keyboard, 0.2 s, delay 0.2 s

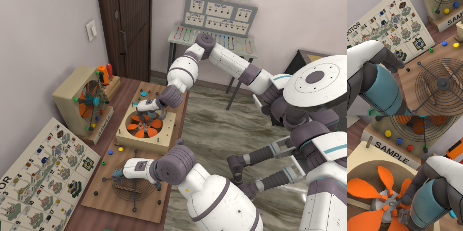R -65 786 655, -2 100 7, -94 -5 34, 5, tips 21 40 152, 24 74 154, 9 56 78. L -52 679 274, 0 100 0, 98 0 -18, 119, tips 22 14 152, 30 -130 154, 6 -130 154. Base. Camera 1697, 8 74 66, 99 -11 0

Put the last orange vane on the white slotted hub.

R> r1 w3 z5
